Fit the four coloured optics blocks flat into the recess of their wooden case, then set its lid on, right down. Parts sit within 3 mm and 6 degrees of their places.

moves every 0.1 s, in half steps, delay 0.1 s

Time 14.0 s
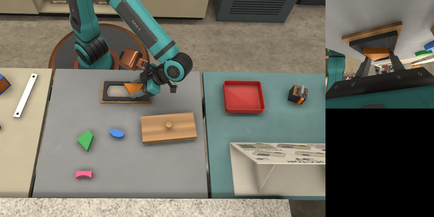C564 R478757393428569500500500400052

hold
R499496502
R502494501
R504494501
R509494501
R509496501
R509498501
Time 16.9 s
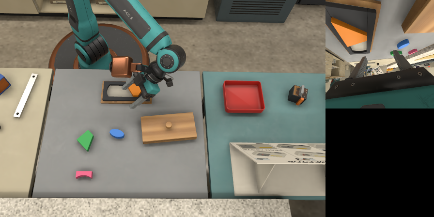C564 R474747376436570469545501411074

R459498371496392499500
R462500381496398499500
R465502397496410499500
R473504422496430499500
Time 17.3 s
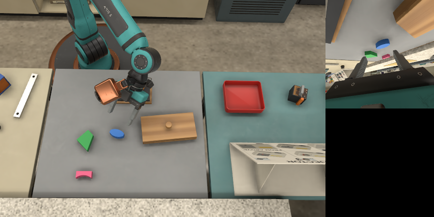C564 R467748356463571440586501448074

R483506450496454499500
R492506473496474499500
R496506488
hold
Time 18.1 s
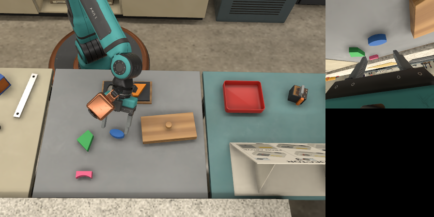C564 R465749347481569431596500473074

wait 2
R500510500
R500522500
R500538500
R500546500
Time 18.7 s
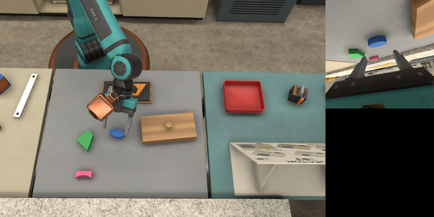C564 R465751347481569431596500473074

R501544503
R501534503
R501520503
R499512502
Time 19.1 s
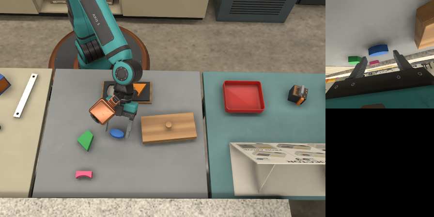C564 R465758346481569430596500473074

hold
hold
hold
R499498502500500500460
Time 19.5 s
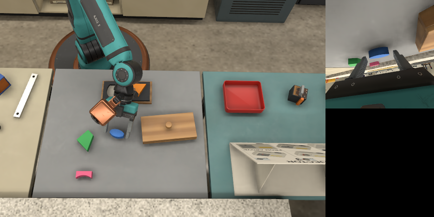C564 R465760346481569431596500473074

R499498502500500500460
R499498502500500500460
R499496502500500500490
R499496502500500500490
R499496502500500500490
hold
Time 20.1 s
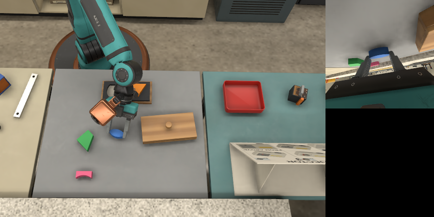C564 R465760346481569431596500473052

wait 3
R499490502
R498480503
R498462506500498500500
R498446511499492497500
R497438519499478497500
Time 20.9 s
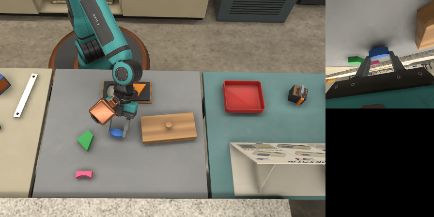C564 R465757347481569431596500473052

R496440531499464497500
R494456542499452497500
R494472549498446496500
R495486547498448496500
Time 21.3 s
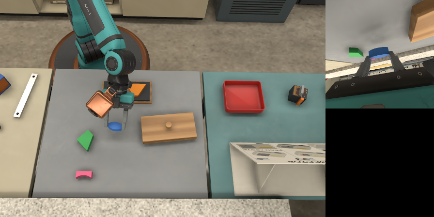C564 R465749350492570429599499489052

R494492544498452496500
R495494540499456497500
R497496537499460497500
R497496534499462497500
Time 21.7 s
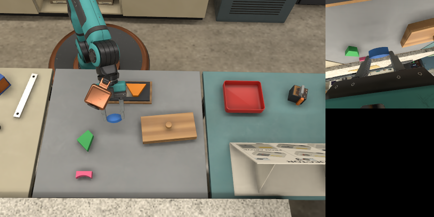C564 R464748357513570430599498516052

R497498534499462497500
R495498535499462497500
R497496537499460497500
R498496539499456497500
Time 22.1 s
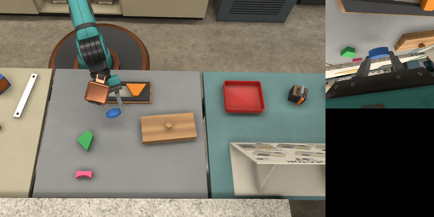C564 R463748363529570434593496536052

R497498544501452498500
R497498551502444497500
R496496560502434497500
R494496570502422497500
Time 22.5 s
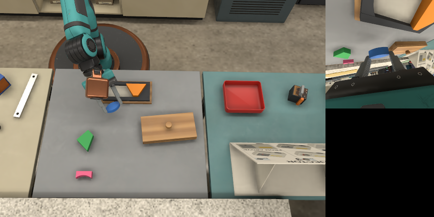C564 R462748369545570444581495558052

R493496579503410495500
R493496587503404495500
R491500588505404496500
R490502583507412497500
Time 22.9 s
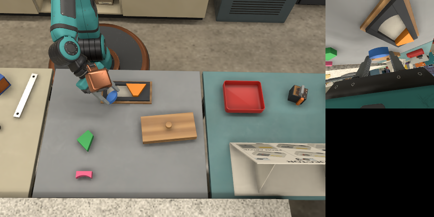C564 R461748381565569470548493587052

R489508570506426499500
R491510549506446499500
R493510532504466501500
R498508518
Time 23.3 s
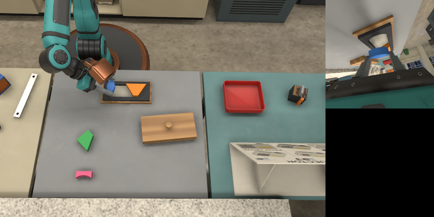C564 R460748392573569500508491599052

R499506509
hold
hold
hold
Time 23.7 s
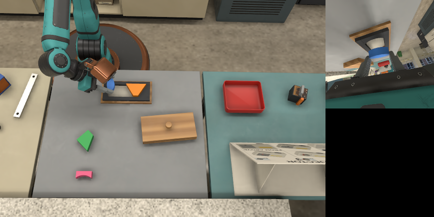C564 R459750394572569507500490599052

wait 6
R501504503
R501510503
R501520503
R499526502
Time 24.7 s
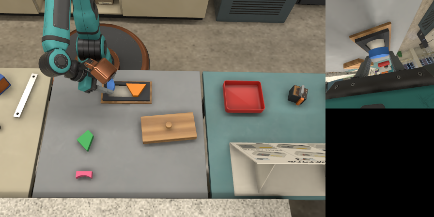C564 R459751394572569507500490599052

R499526502
R499522502
R497514501
R494506498
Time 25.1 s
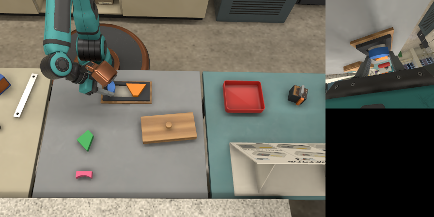C564 R459755394572569507500490599052

R493502496
R492500494
R494502498497500501500
R496504502490500501500
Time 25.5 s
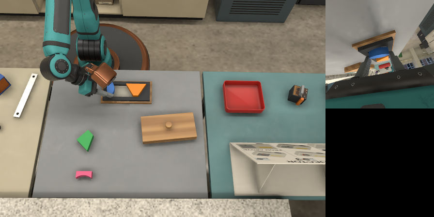C564 R459756393572569507500490599052

R498506503484500502500
R498508506481500499500
R499508504486500500500
R499508504
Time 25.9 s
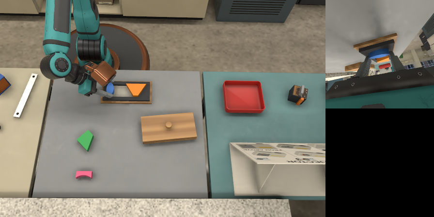C564 R458757393572569503500496600052

hold
hold
hold
R501502503500500500513
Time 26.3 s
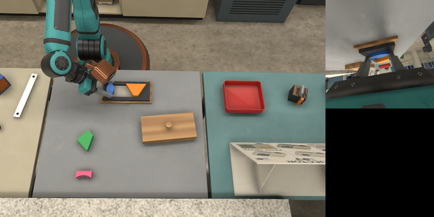C564 R458758393572569500500500600052

hold
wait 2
R500498500
R500490500
R498476499
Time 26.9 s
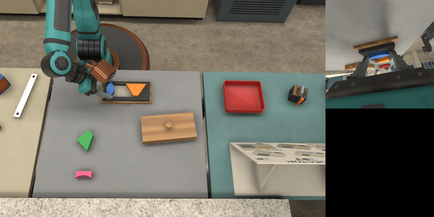C564 R458758394572569500500500600065

R499456494499502502500
R495444479500512500509
R490442454500524500500
R483454421501542498500
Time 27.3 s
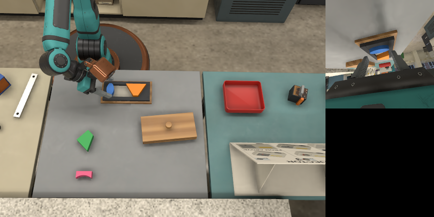C564 R458753392572569499502500600065

R476470388499558497500
R472484363499572497500
R468492351497580498500
R465496344497586498500
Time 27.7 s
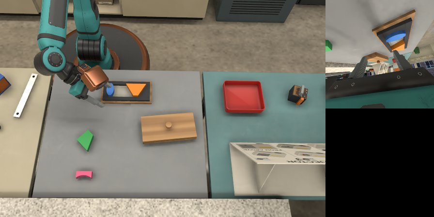C564 R454747374569569477533499594074

R464498341497586498500
R463498340496586499500
R463496343496586499500
R465496354496580499500
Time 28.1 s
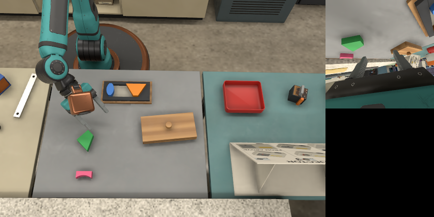C564 R449747349552568448572499570074

R469496371496572499500
R473496390494560501500
R479496406494552501500
R481496420494544501500
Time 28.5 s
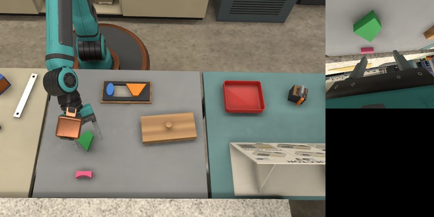C564 R444747330531568433591499541074

R486496428496540499500
R486498435496536499500
R486498438497534501500
R488502446497530501500
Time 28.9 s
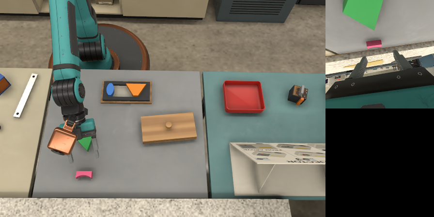C564 R442747318515567427598499519074

R488504453497526501500
R490508464497520501500
R493508478499514502500
R498508489
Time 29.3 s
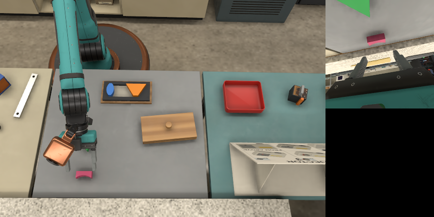C564 R440748310503566425600500504074

R499504497500504500500
hold
R499498502
hold
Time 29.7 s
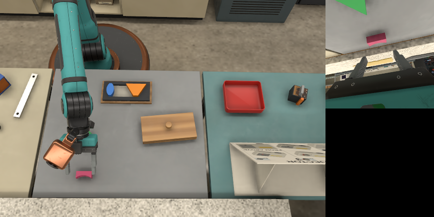C564 R440750308500566425600500500074

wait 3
R499510502
R501522503
R501538503
R502546501
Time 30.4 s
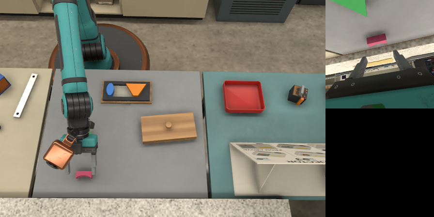C564 R440752308500566425600500500074

R501544503
R499536502
R499520502
R499512502
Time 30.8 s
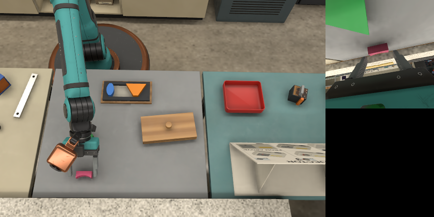C564 R440758308500566425600500500074

hold
hold
hold
R499498502500500500460
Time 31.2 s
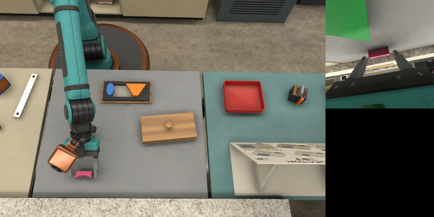C564 R440760308500566425600500500074

R499496502500500500460
R499496502500500500460
R501496503500500500460
R501498503500500500490
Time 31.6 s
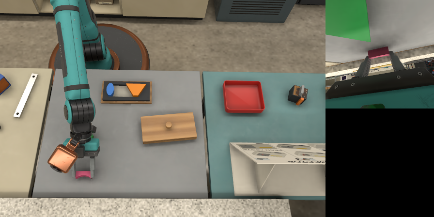C564 R440760308500566425600500500052

R501498503500500500490
R499498502500500500490
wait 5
R501490503
R501480503
R501460503
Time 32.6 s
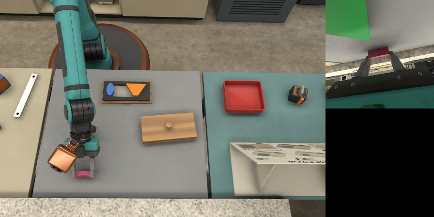C564 R440759308500566425600500500052

R501446506500502500500
R503438514500506500500
R505440525498512499500
R509456540498522499500
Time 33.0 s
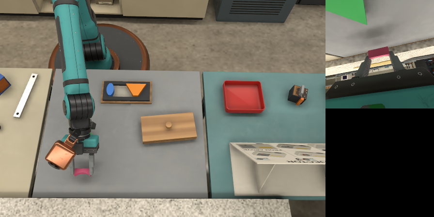C564 R440751310499566425600500498052

R513474557499530497500
R517488572501538498500
R520494588499546497500
R525496606499556497500
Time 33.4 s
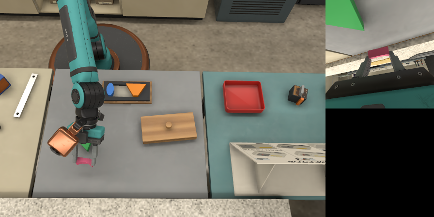C564 R442748318488566426598498483052

R527498624498568496500
R532498639498576496500
R534498650498582496500
R537498657498584496500
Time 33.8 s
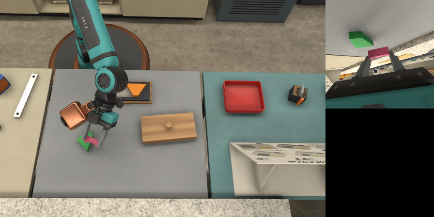C564 R447748337464565433586495449052

R539498661498586496500
R541498662499586497500
R540500664499586497500
R541500662499584497500
